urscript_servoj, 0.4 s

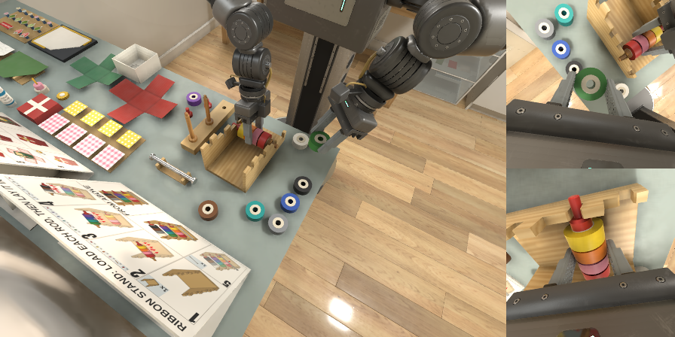R joints 102 -1 -112 97 -57 -2 94, 500 45 867, 16 18 -97, -98 -5 -17, 49. L joints 114 50 -107 127 -59 -2 -58, 499 229 982, 32 -32 -89, -71 -70 0, 47. Torso joints 682. Camera 903 304 1437, -45 -29 -84, -58 81 3
servoj([1.7737, -0.0168, -1.9557, 1.7017, -0.9990, -0.0344, 1.6489]) # right
rq_move(141) # right
servoj([1.9811, 0.8794, -1.8759, 2.2173, -1.0292, -0.0315, -1.0093]) # left
rq_move(147) # left
set_torso([0.682])

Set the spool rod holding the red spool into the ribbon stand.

servoj([1.7805, -0.0151, -1.9512, 1.7054, -1.0043, -0.0279, 1.6520]) # right
rq_move(110) # right
rq_move(168) # left
